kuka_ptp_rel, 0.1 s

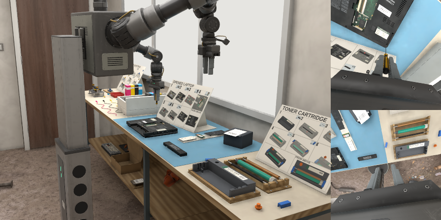R joints 128 40 -123 123 -69 20 -12, 449 -290 1242, 0 0 -100, 0 -100 0, 30. L joints 77 43 -104 62 -65 2 124, 570 453 963, 0 0 -100, -21 98 0, 14. Torso joints 932. Base. Camera -498 -1609 1457, 47 85 -24, 88 -48 0

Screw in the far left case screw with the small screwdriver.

L: GRIP(0.0)
